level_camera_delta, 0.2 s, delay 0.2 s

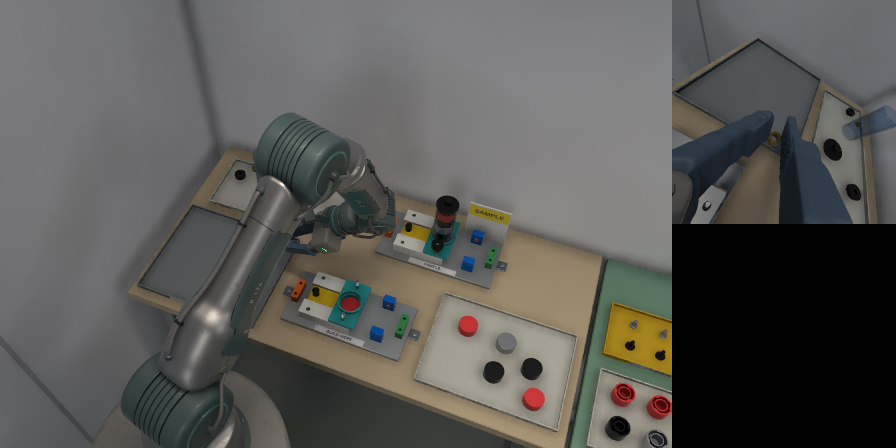R -129 1157 854, -76 61 22, 17 -15 97, 15. Base. Camera 1261, -2 79 61, 100 2 0

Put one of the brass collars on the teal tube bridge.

R569493393500451500495 B500500500
